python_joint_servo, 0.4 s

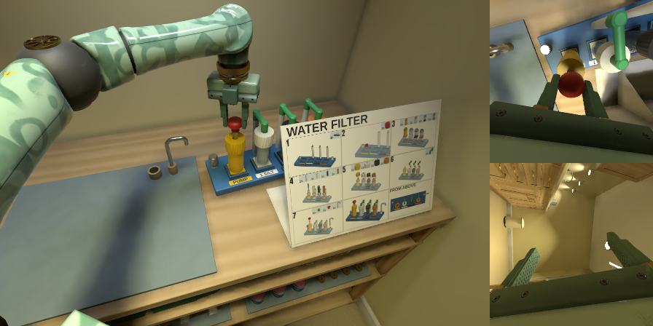R joints 5 21 -120 34 -64 108 -150, -192 -204 744, -79 54 29, 0 -47 88, 110. L joints 98 28 -93 66 128 -109 -99, 585 212 1074, 1 1 -100, 16 -99 -1, 37. Torso joints 385. Base. Camera 123 26 1425, 67 23 -71, 33 -94 0
right.servo_j([0.094, 0.374, -2.092, 0.590, -1.114, 1.891, -2.611])
right.gripper.move(0.110)
left.servo_j([1.712, 0.491, -1.624, 1.143, 2.228, -1.903, -1.723])
left.gripper.move(0.037)
torso.move(0.385)
base.move(0.000, 0.000, 0.000)

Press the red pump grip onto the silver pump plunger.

right.servo_j([0.097, 0.381, -2.090, 0.606, -1.112, 1.881, -2.601])
left.servo_j([1.712, 0.497, -1.621, 1.155, 2.234, -1.909, -1.723])
left.gripper.move(0.050)
torso.move(0.384)
base.move(0.000, 0.000, -0.001)
